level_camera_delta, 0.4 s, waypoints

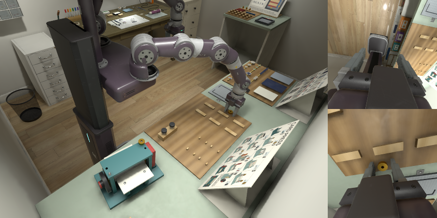R 441 817 856, 0 100 0, -71 0 71, 46. L 85 532 1103, 0 100 0, 70 0 -71, 94. Base. Camera 1679, 3 69 72, 100 -5 0

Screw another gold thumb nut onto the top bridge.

R500500500500500500460 L500500500 B500500500
